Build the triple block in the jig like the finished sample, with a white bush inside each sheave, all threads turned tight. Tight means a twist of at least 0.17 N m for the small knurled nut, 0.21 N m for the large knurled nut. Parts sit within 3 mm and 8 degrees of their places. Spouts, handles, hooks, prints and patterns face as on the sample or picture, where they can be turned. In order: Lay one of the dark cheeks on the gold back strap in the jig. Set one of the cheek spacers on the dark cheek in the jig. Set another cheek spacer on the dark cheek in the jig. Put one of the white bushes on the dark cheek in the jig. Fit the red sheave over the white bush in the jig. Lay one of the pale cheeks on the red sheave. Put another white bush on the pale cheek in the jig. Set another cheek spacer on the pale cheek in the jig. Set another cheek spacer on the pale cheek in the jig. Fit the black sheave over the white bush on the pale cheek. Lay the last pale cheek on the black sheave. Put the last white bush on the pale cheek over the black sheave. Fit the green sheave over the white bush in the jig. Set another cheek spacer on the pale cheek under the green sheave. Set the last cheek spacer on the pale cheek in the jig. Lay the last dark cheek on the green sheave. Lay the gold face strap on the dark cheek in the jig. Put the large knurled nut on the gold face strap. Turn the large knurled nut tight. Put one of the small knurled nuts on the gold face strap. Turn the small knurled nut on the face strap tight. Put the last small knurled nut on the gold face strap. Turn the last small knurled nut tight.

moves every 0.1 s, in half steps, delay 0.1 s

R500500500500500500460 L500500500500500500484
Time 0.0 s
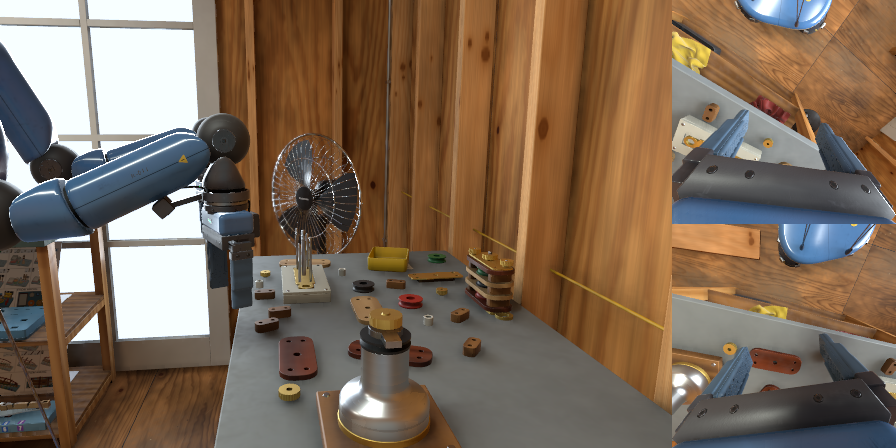C510 R459558430500600500449500586094e385524412 L428558531500600500449500586094e353516511

R501498499500498500460 L498498494
R502496496499494499460 L497498487497498500500
R505492490496488496500 L493496471493492498500
R508490488493482493500 L490494455489486496500
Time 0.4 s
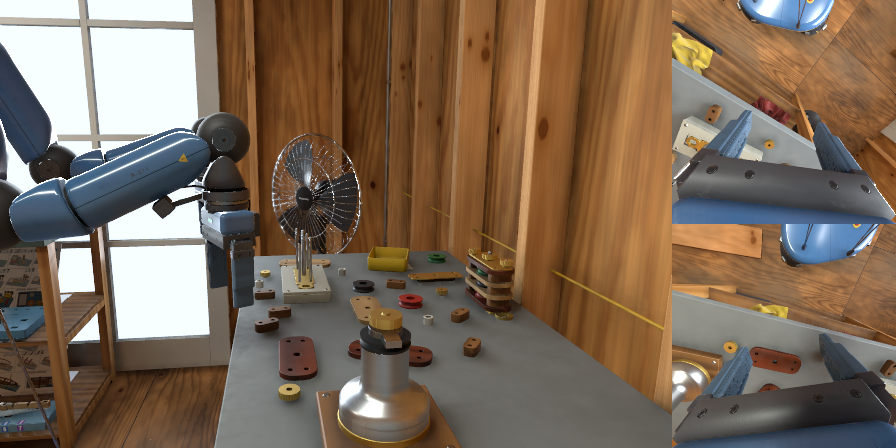C510 R459558429501600499444502583082e385524412 L428558527501600498446502584078e352517510

R509488484492474491460 L487492437483480496500
R511488482491466490500 L485488420476470494500
R514488480490458485500 L484486410469462492500
R514486480487452482500 L482486404465458491500
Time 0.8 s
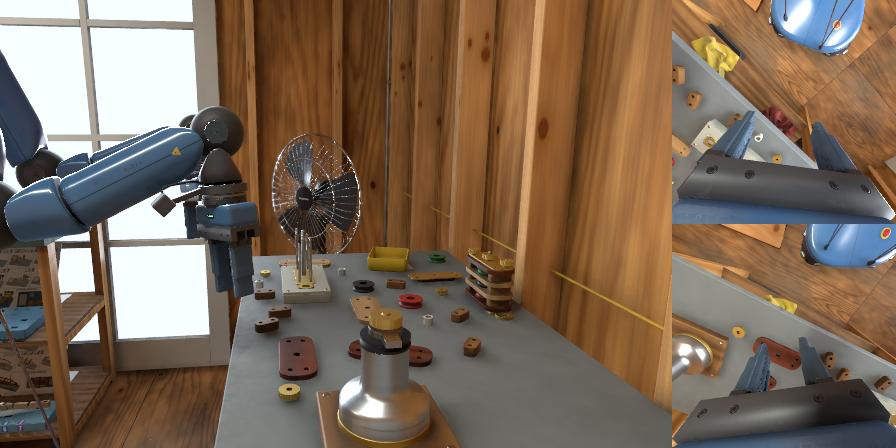C510 R462555425511599493426513566042e383524411 L425556511507598481430518569078e345520507

R514484480484450482500 L482486404465458491500
R514484480484448482500 L483486408468462491500
R517484480484448482500 L485488420472468493500
R517484480486448481500 L488490436480476496500
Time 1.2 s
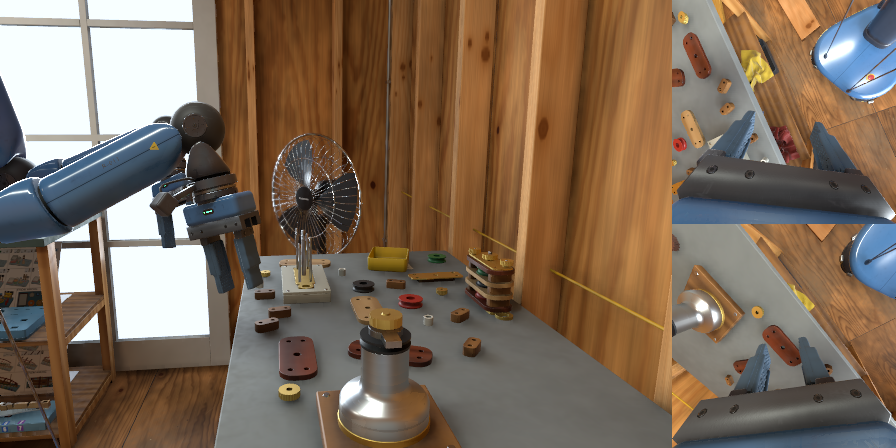C510 R465552421526596490410528535042e378524410 L421553493520591465416535542078e335523504

R517484483487452482500 L491492454487486498500
R515486484488458487500 L495496470493494498500
R514486485489464488500 L498498486496498498500
R512488487491472490500
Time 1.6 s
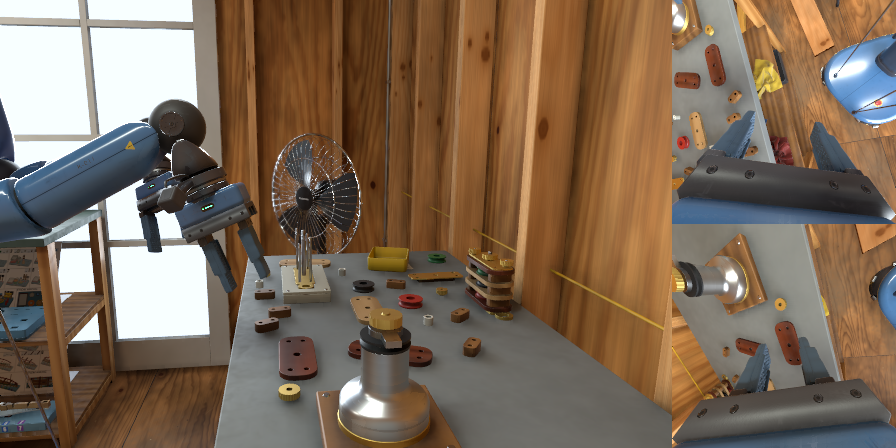C510 R469549417541591493409541499042e372525409 L420552484526588460414540531078e329524502

R509490489493482493500 L500500500
R506494495496488496500
R503496497499492499500
hold
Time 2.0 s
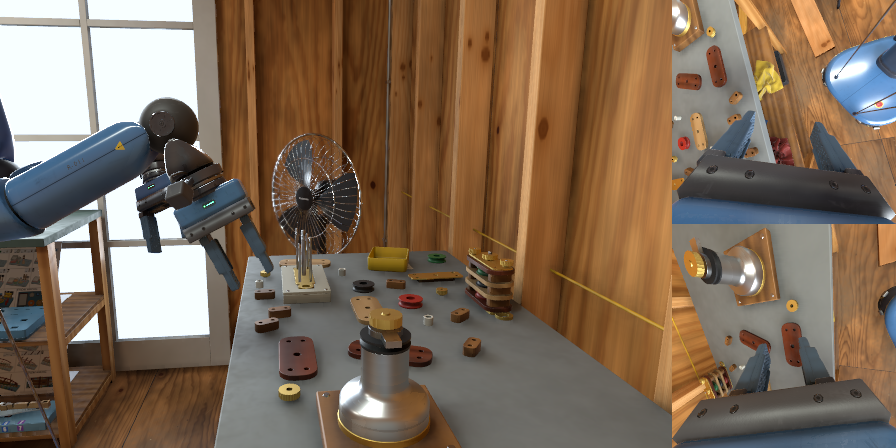C510 R471547416546589495412545485042e370525408 L420552483526587459414540531078e328524502

hold
hold
R500500500 B502502497
B507506490
B514511481
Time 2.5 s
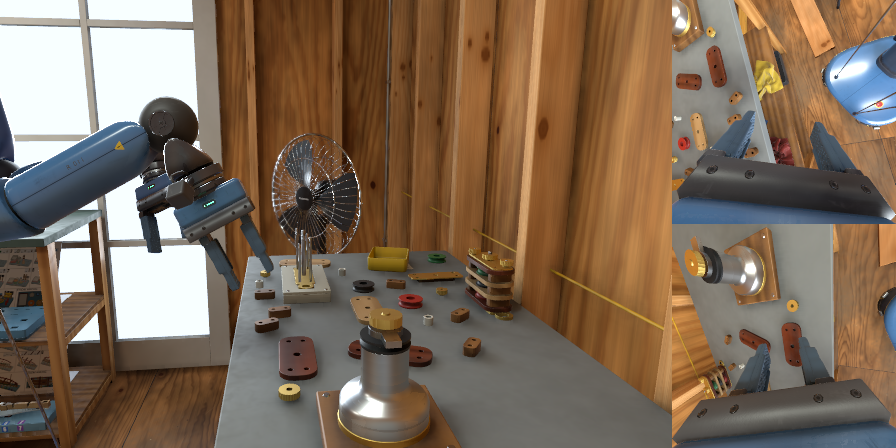C510 R471547415546589495412545485042e370525409 L420552483526588459414540532078e329524504

B521516472
B527520465
B531524458
R503500503 B534526453
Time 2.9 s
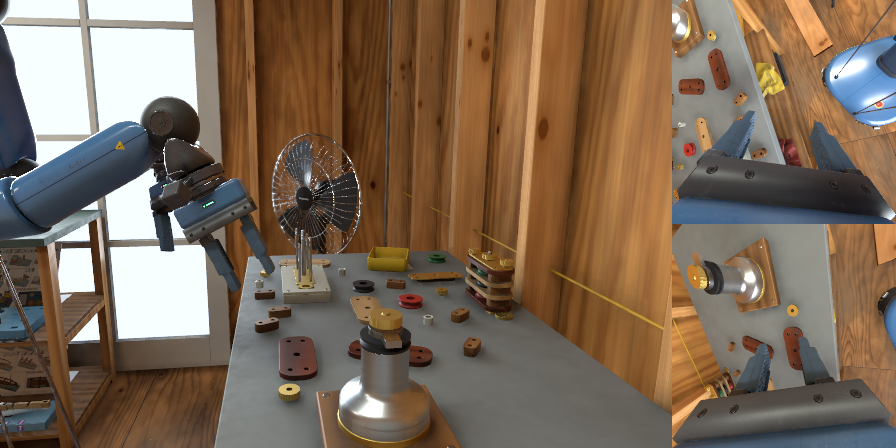C510 R472547413546589492411545492042e371525415 L426551485523588457417540538078e337524512

B536527451
B538528450
B537527451
B534525453
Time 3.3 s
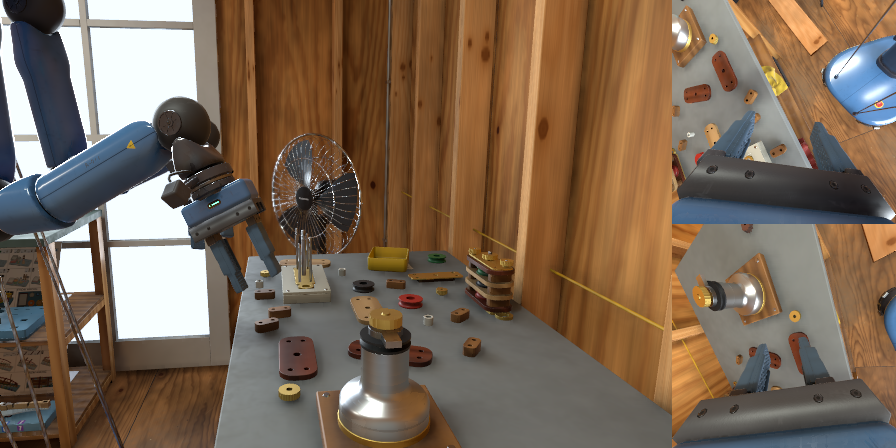C510 R474547411544589485411545505042e375525427 L440552489516587454423540550078e355524528

B530523458
B526520464
B521516472
B514511480
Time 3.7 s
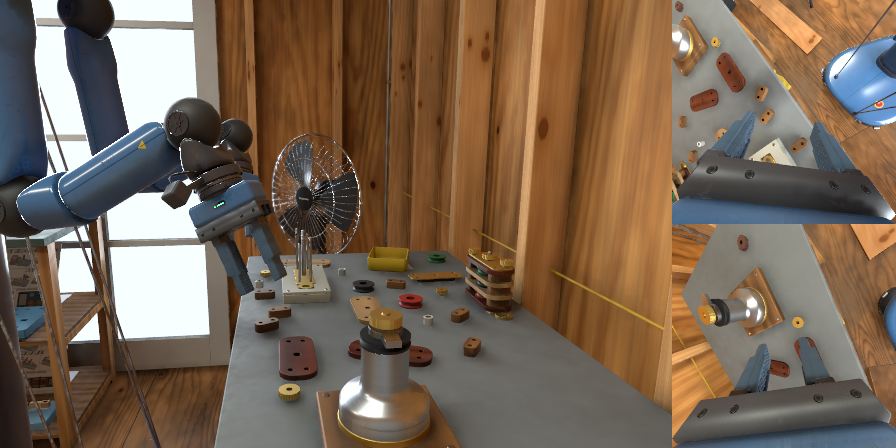C510 R476547408541589478412545518042e380525439 L453552490509587452431540561078e376524541

B507506489
hold
hold
hold
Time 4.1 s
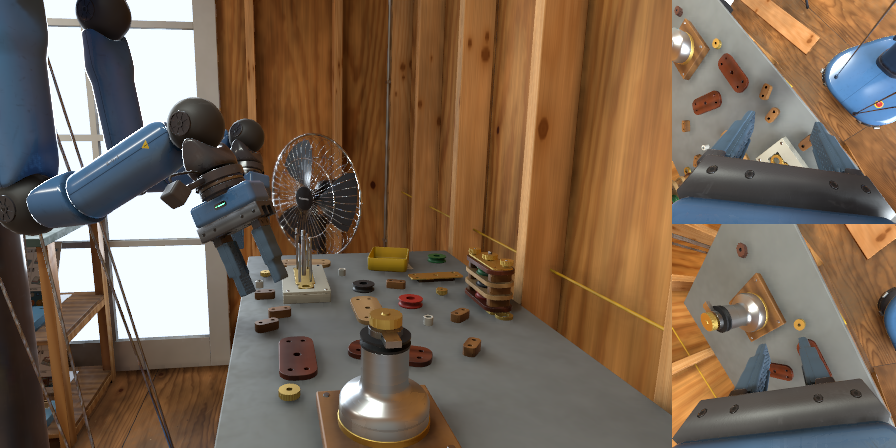C510 R475547407540589477413545521042e380525440 L456552490507587452433540563078e379524543

hold
hold
hold
R501504501 L501504501
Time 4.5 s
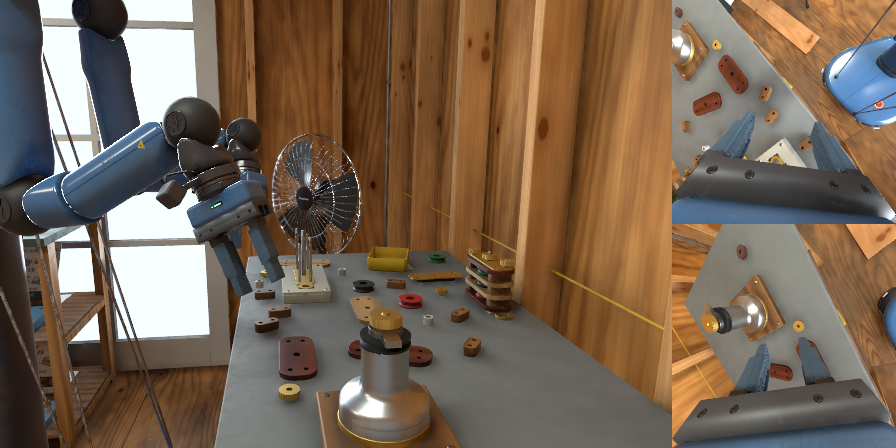C510 R475547407540589478413545521042e380525440 L455552489508587452433540562078e378524543

R499516499e500518500 L499516499e500518500
R499534499e500536500 L499532499e500536500
R499544499e499542501 L499544499e500544500
R500546500e497540500 L500548500e499540501
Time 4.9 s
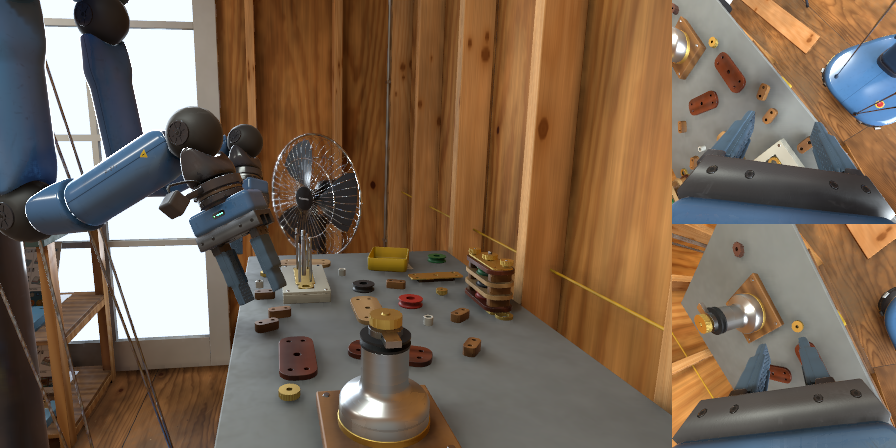C510 R475552407540589478413545521042e380531440 L455557489508587452433540562078e378530543

R501546501e497540500 L501546501e499540501
R501536501e501540499 L501534501e501540499
R499518501e504532499 L500518500e504532499
hold
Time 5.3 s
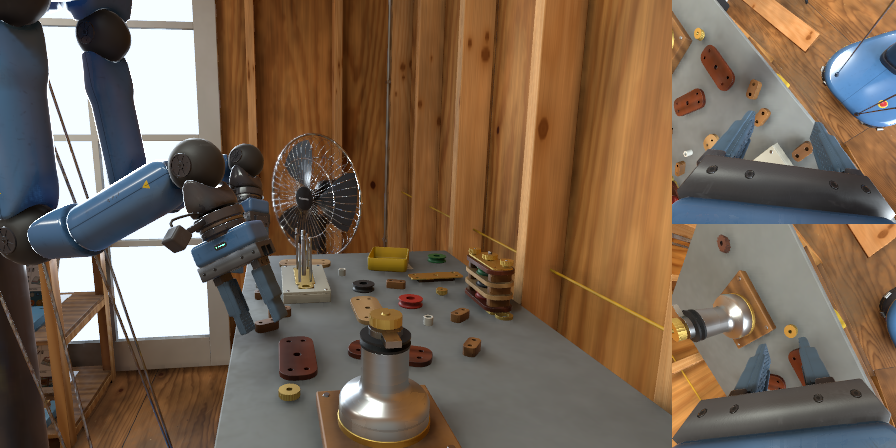C510 R475561407540589477413545521042e380537440 L455566489507587452433540562078e378537543

hold
hold
hold
R500500500
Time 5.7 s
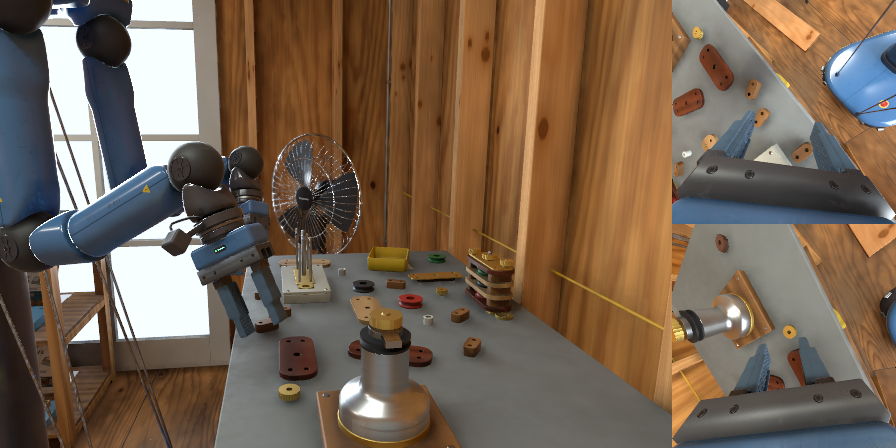C510 R475561407540589477413545521042e380539440 L455566489508587452433540562078e379538543

L503502492499498501500
L508502482497496503500
L515504468495492507500
L523506453491488511500
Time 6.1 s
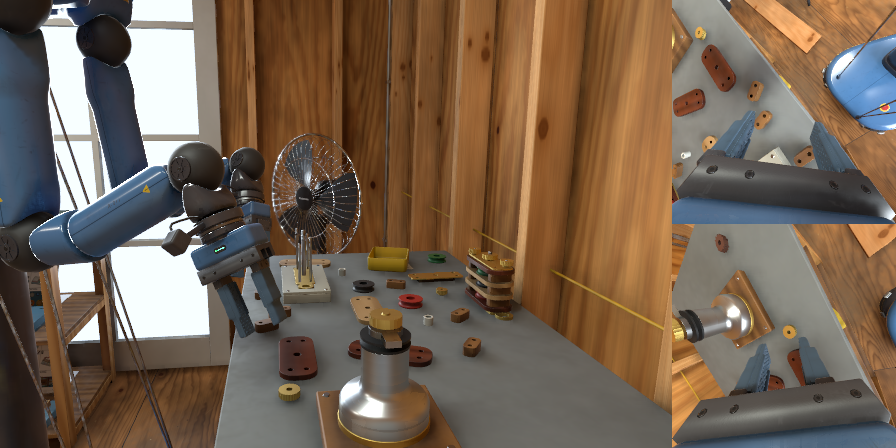C510 R475561407540589477413545521042e380539440 L456567487507587451431540560078e380538542

L532508434485480516500
L540510419479472524500
L546510411474464531500
L549510408471460534500
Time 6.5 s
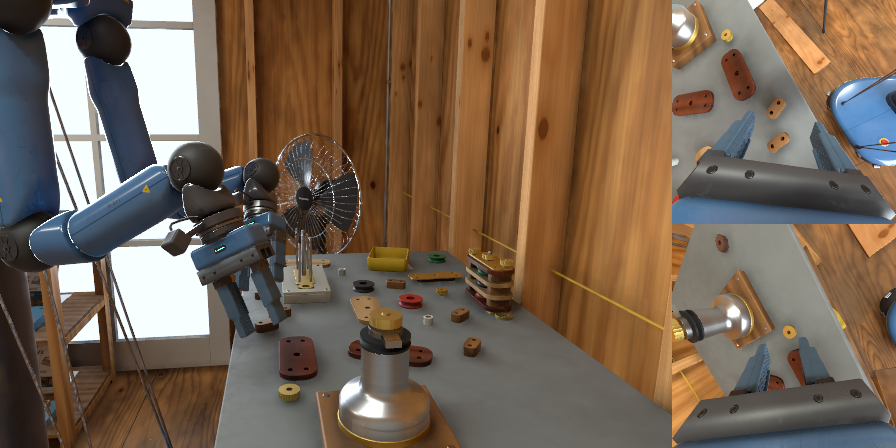C510 R475561407540589477413545521042e380539440 L464569471503581441416534542078e388536538

L549512408471458534500
L548512409471458534500
L546510411471462531500
L545510418476466527500
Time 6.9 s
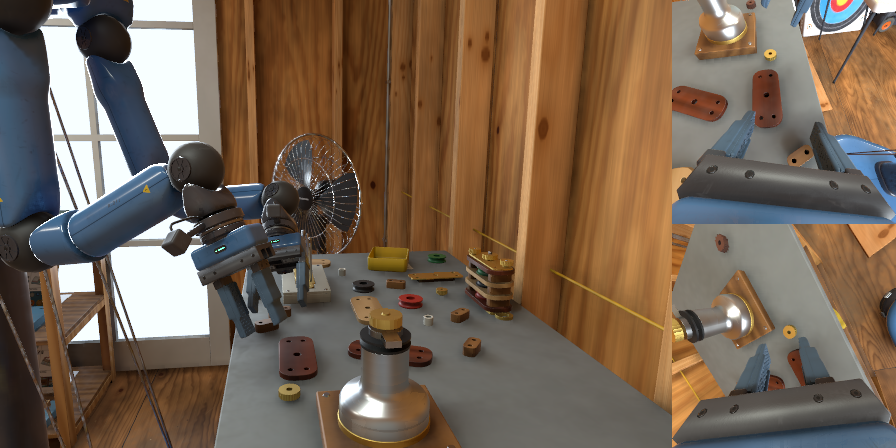C510 R475561407540589477413545521042e380539440 L475572450505567426401515508078e400532531

L538510431482474519500
L529508445487482512500
L519506464493490507500
L511502479496494504500
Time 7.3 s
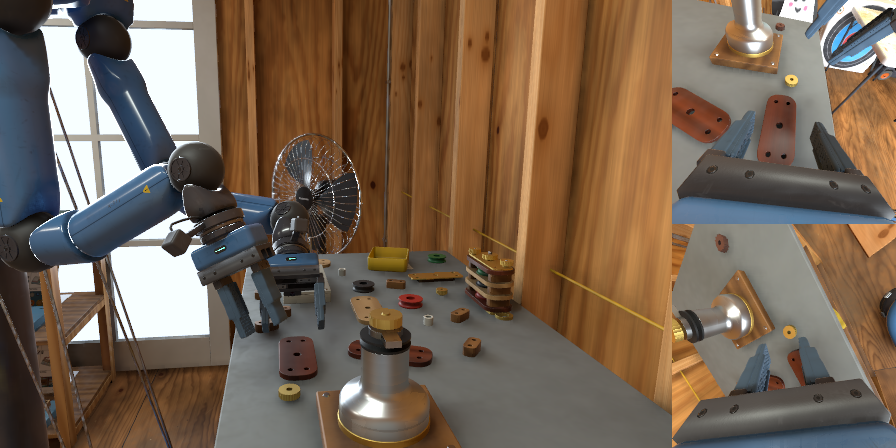C510 R475561407540589477413545521042e380539440 L483574436509558419401501490078e408526523

L503500492
L500500497
hold
hold
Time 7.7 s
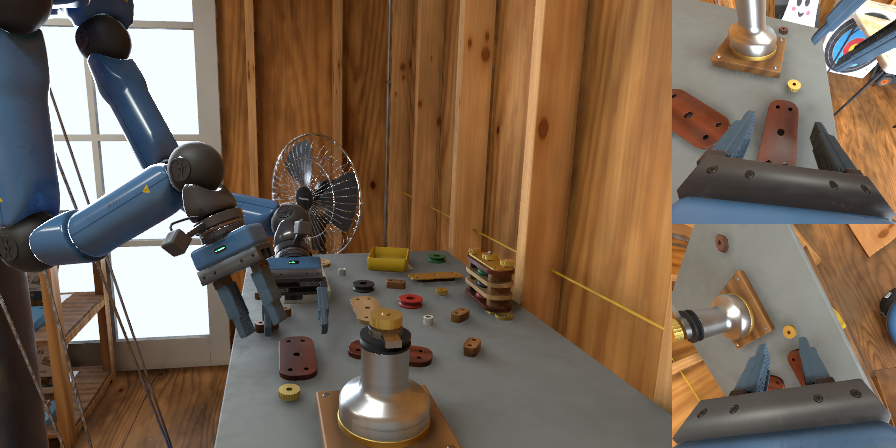C510 R475561407540589477413545521042e380539440 L484574434510557419401500488078e410525522

L501506501
L501514504
L500526503
L500536503
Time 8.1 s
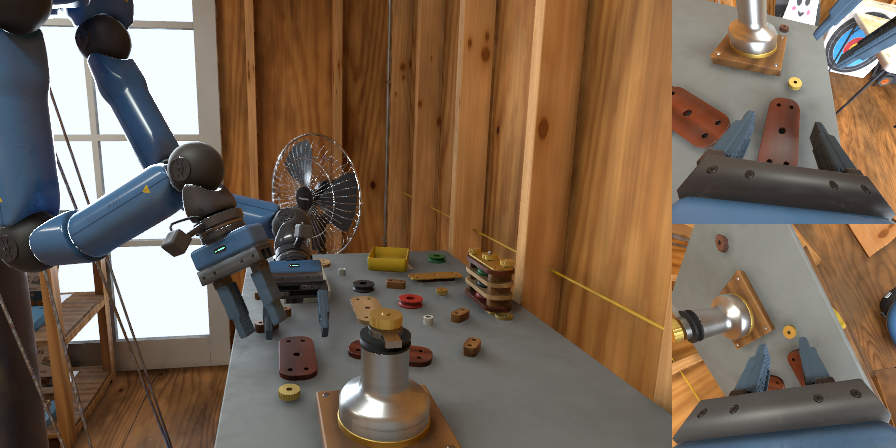C510 R475561407540589477413545521042e380539440 L484578435510557419401500488078e411524521

L500530500
L500518500
L500508500
hold
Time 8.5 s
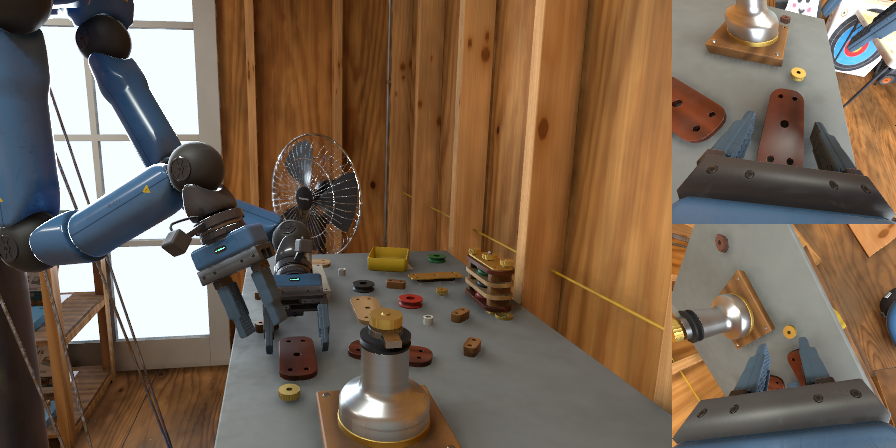C510 R475561407540589477413545521042e380539440 L484582435510557419401500488078e412523521

hold
L500498500500500500469
hold
hold
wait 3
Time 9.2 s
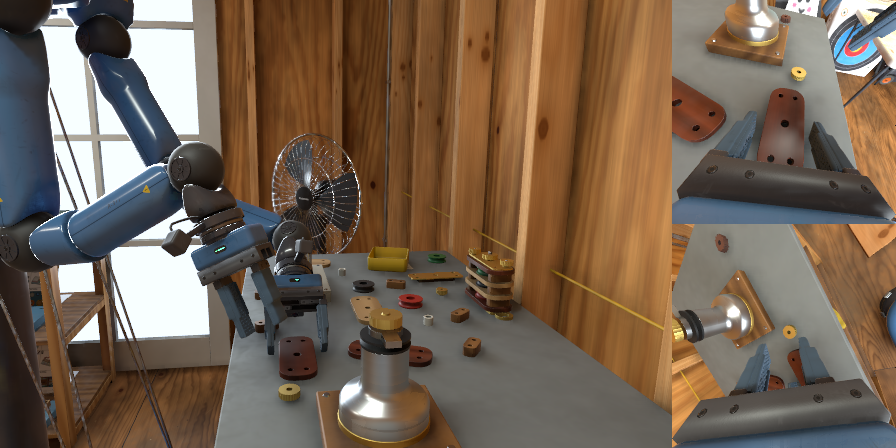C510 R475561407540589477413545521042e380539440 L484582435510557419401500488067e412523520

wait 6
L499500499
hold
hold
hold
L499490501
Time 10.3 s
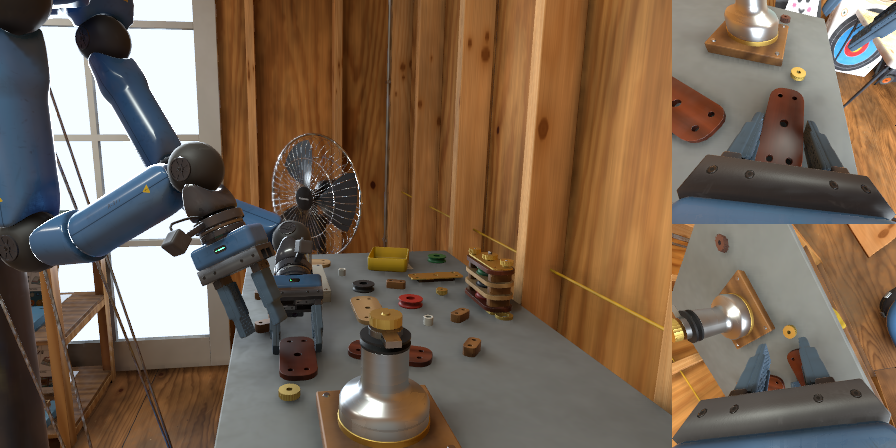C510 R475561407540589477413545521042e380539440 L484582435510557419401500488057e412523520

L497480503
L491468514
L481456527
L467454550
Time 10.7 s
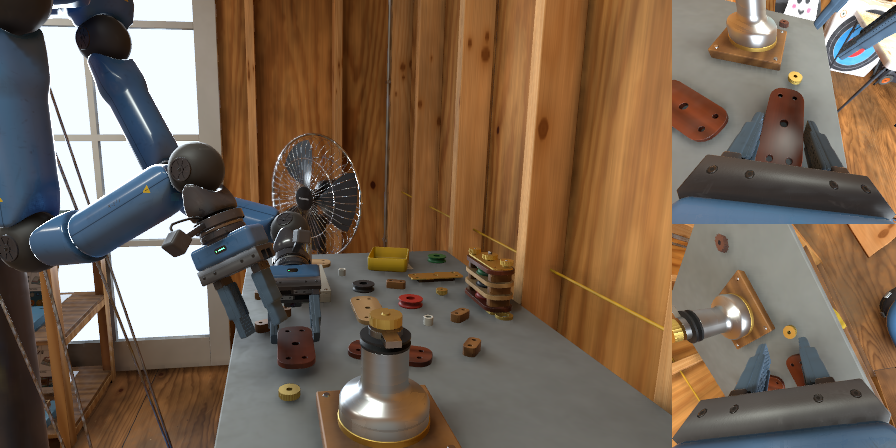C510 R475561407540589478413545521042e380539440 L482576438510558419401500488057e407527524

L456456571
L448460589
L444462600
L447464606
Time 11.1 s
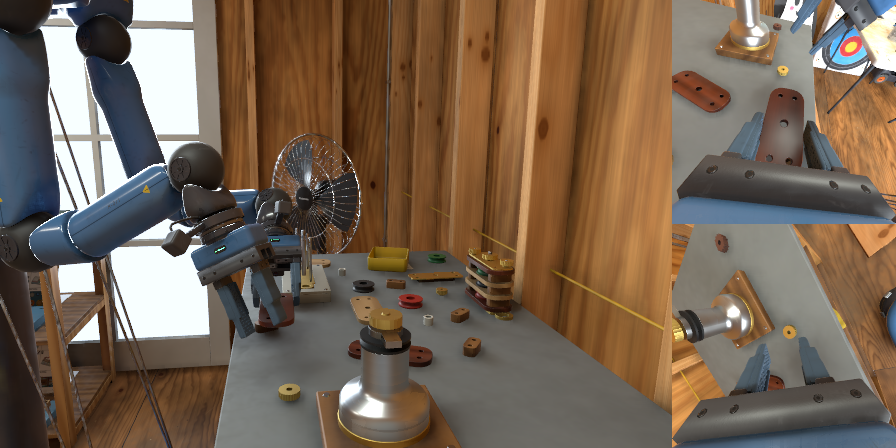C510 R475561407540589478413545521042e380539440 L472567454511557419401500487057e396534533

L452466609
L463468613
L473466615
L483466617
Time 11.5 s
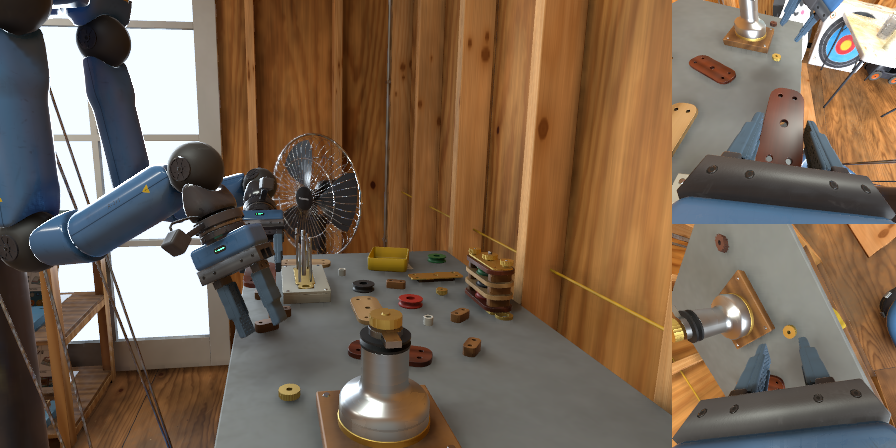C510 R475561407540589478413545521042e380539440 L462559482511557419401500487057e379539544

L492468617
L501466619
L508468618
L515470610
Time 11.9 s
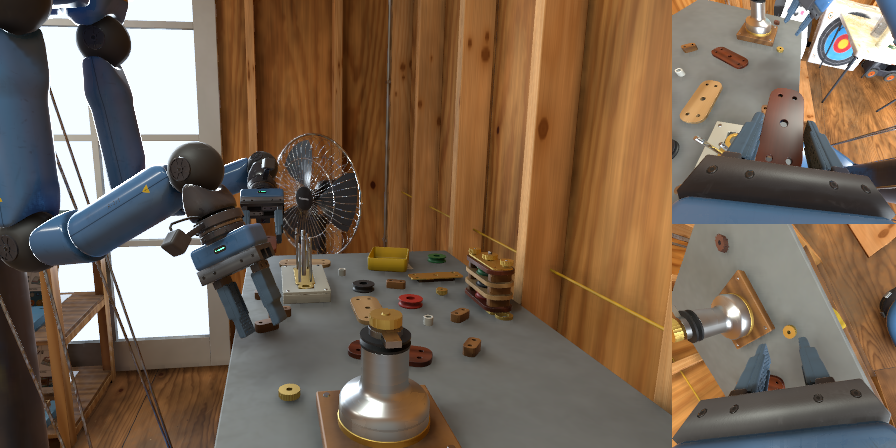C510 R475561407540589478413545521042e380539440 L461552505510557419401500487057e377539547

L518472599
L516478582
L513482563
L510488542
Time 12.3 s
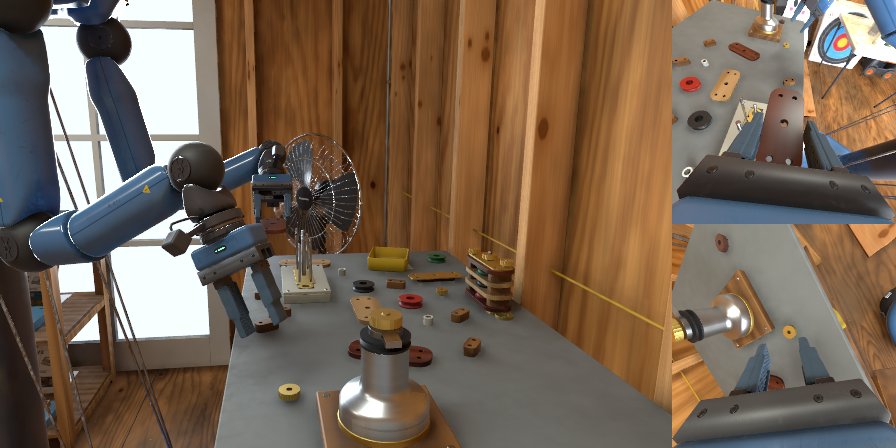C510 R475561407540589478413545521042e380539440 L464547525510557419401500488057e384538551

L506492524
L502496511
hold
hold
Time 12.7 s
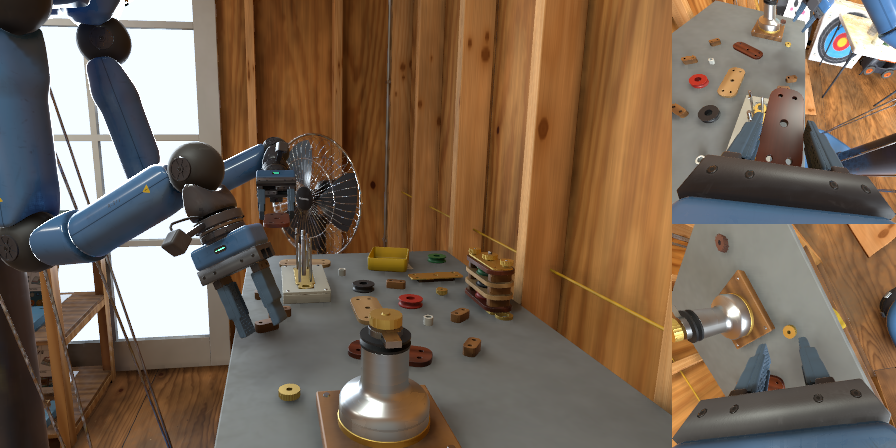C510 R475561407540589477413545521042e380539440 L465545530510557419401500488057e387537553

L507500499
L516500497
L529500493500498500500
L540500491
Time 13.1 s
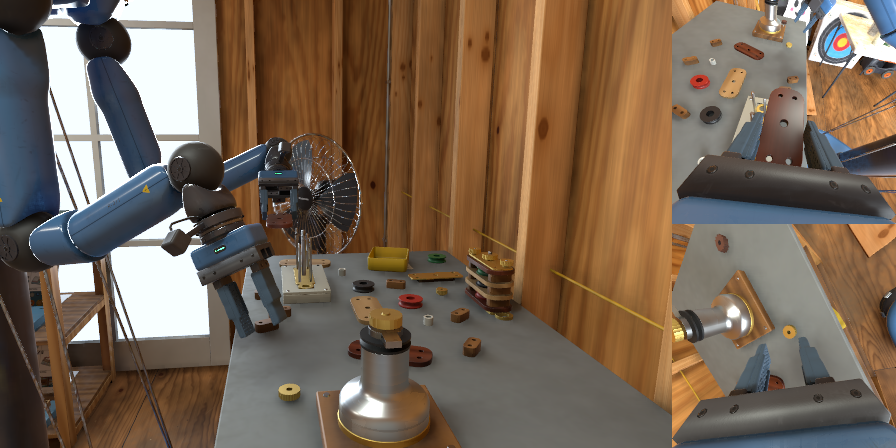C510 R475561407540589477413545521042e380539440 L469545529510557419401500487057e390536554

L549502489500498500500
L550504487
L539512490499498499500
L524518494
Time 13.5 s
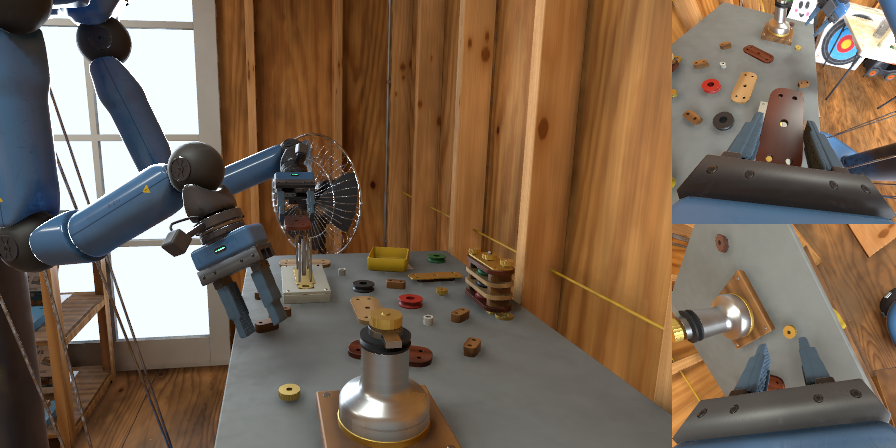C510 R475561407540589477413545521042e380539440 L478546527511557419401500487057e397534554

L511518498500498500500
L503518500
L500518500
L497518500
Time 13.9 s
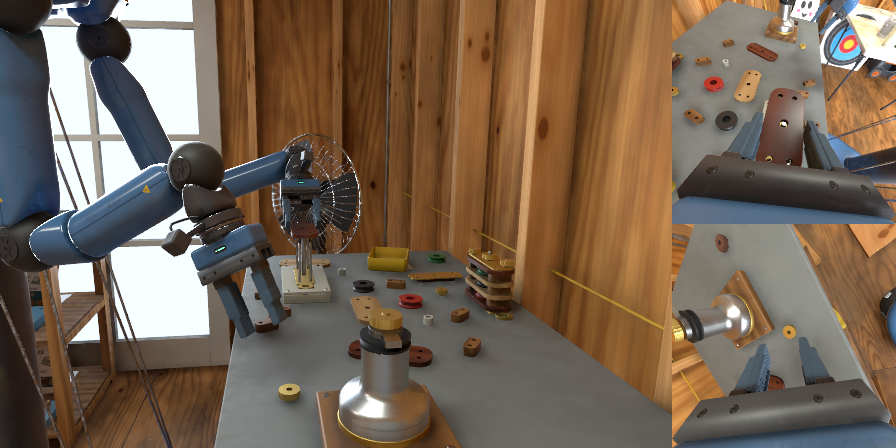C510 R475561407540589477413545521042e380539440 L481551526512557419401500486057e398534554

L497518500
L500518500
L501522501
L500526500
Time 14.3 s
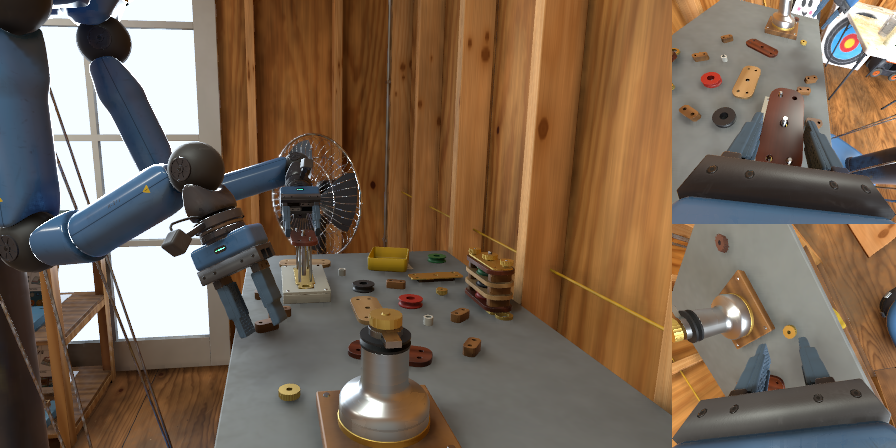C510 R475561407540589477413545521042e380539440 L481555526512557419401500486057e397534554

L500538500
L500548500
L499554501
L500554500
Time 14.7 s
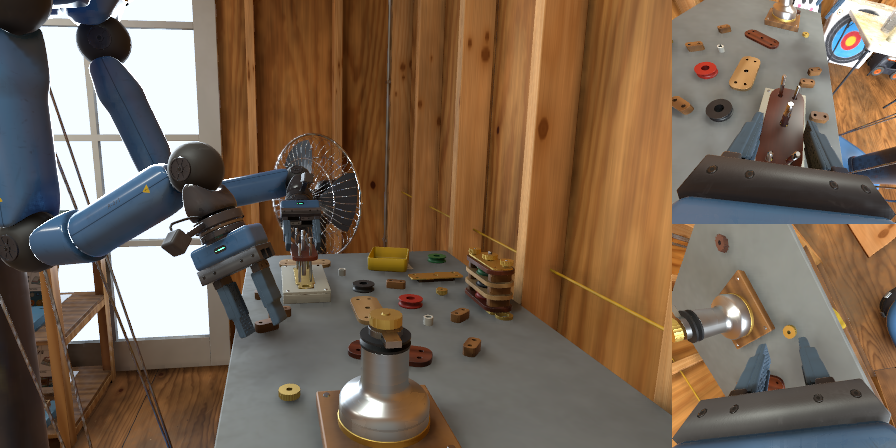C510 R475561407540589477413545521042e380539440 L480566526511557418401500486057e396534554

L500546500
L500536500
L499526501
L499516501
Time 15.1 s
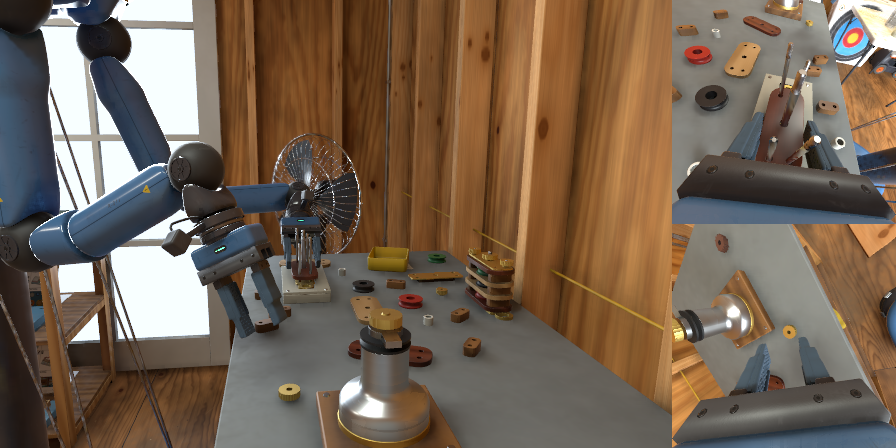C510 R475561407540589477413545521042e380539440 L480575526512557418401500486057e397534554

hold
L500500500
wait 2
L500500500500500500510
L500500500500500500509
hold
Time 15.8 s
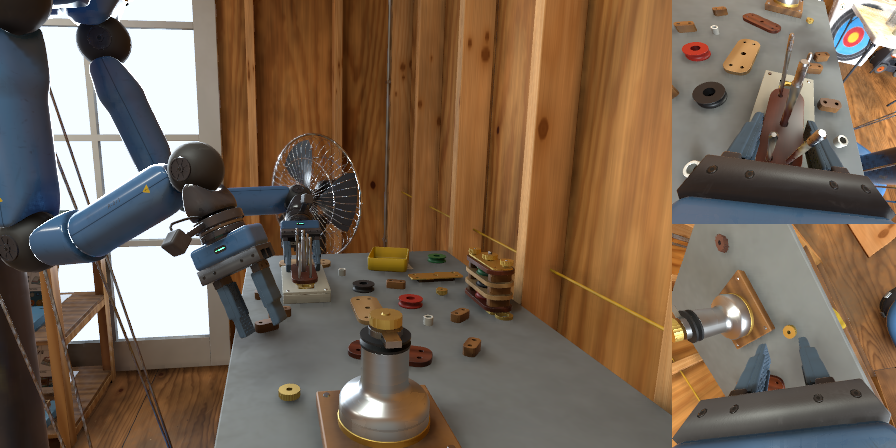C510 R475561407540589477413545521042e380539440 L480576526512557418401500486057e397534554

hold
hold
hold
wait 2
L500490500
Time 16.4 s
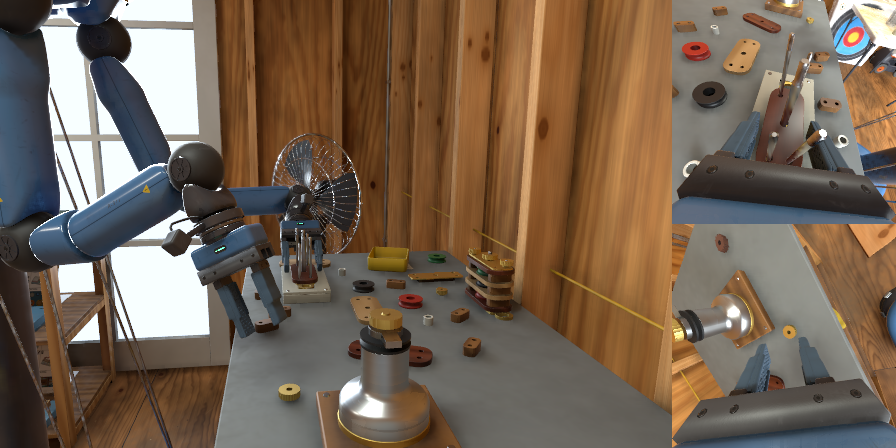C510 R475561407540589477413545521042e380539440 L480576526512557418401500486066e397534554

L500480500
L500464500
L500446500
L500424500
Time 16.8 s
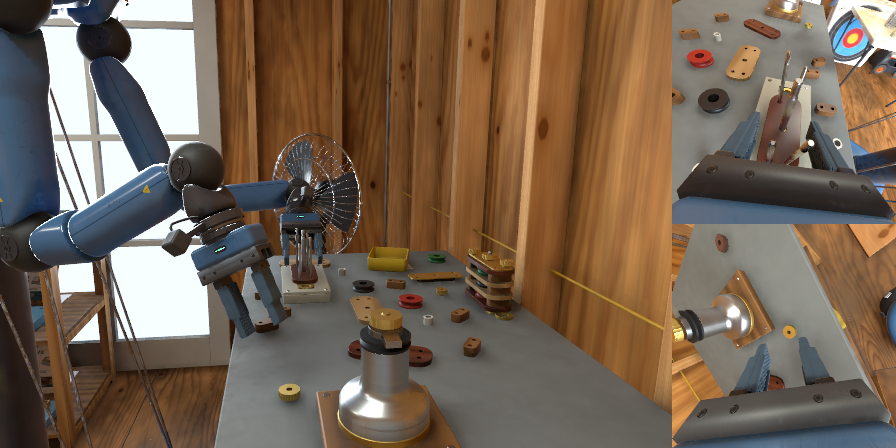C510 R475561407540589477413545521042e380539440 L481570526512557419401500486066e396534554

L499408496
L497404481500498500500
L492414461500496500500
L486456427500492500500
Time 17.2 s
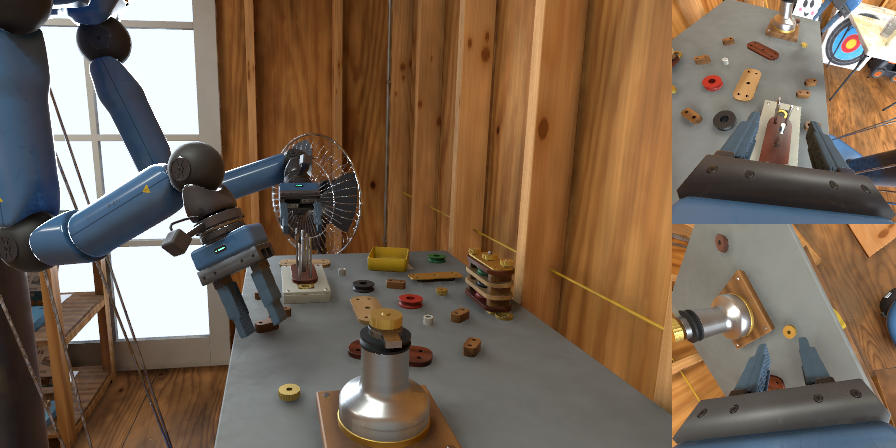C510 R475561407540589477413545521042e380539440 L480550523513557419401500484066e397534554

L482498396500486500500
L480522384499480501500
L480528384499478499500
L480532387499476499500
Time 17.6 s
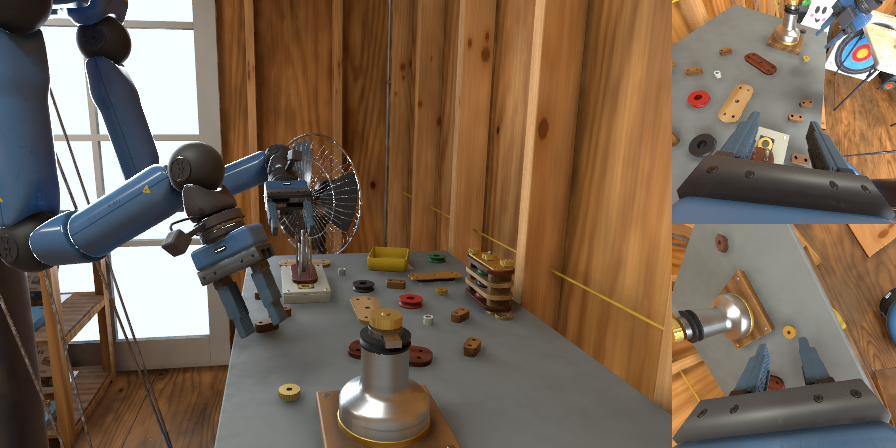C510 R475561407540589477413545521042e380539440 L477550501522558421404500472066e388537547

L481534388500476500500
L481540388500476500500
L482544393499476499500
L483550405499480499500
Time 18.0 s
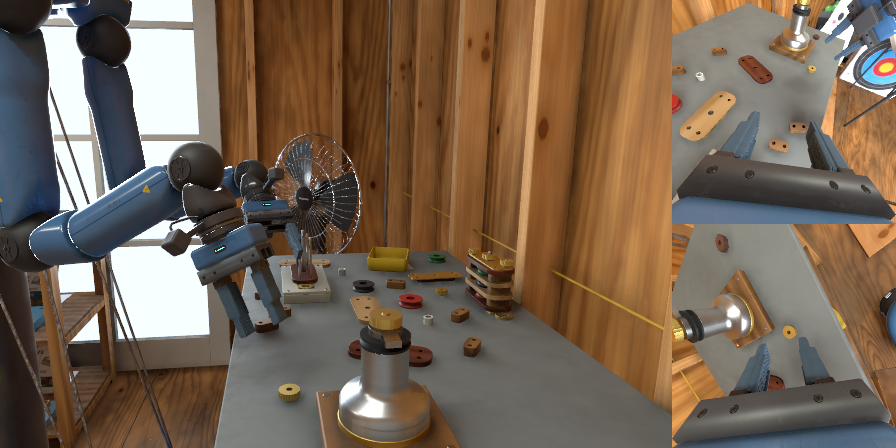C510 R475561407540589477413545521042e380539440 L472557476536558427410500456066e377539544

L485556423500484500500
L489558448500490500500
L495554470500494500500
L498542486500496500500
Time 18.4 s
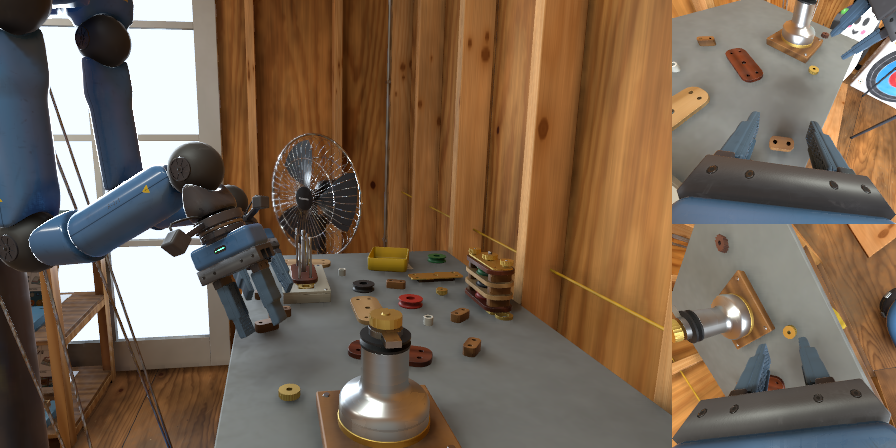C510 R475561407540589477413545521042e380539440 L470569461544557431415500447066e375539542

L499526496
L499512501
L499504501
hold
